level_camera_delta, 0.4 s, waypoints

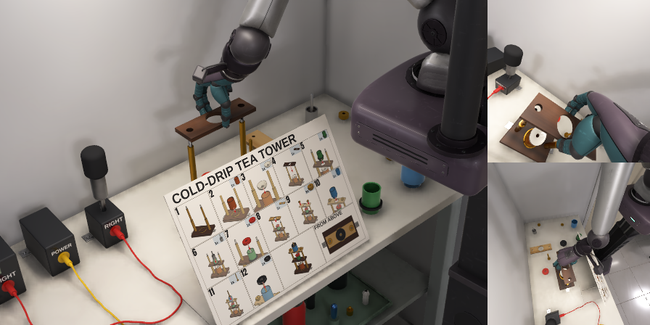R -102 885 1384, 0 100 0, -63 0 78, 51, tips 14 12 124, 23 79 125, 7 79 125, -10 43 56, -22 42 51. Base. Camera 1170, -3 59 81, 100 5 0

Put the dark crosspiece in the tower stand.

R499509500500501500485t505543487i498477495m498478494r500500500l501499500 B500501500
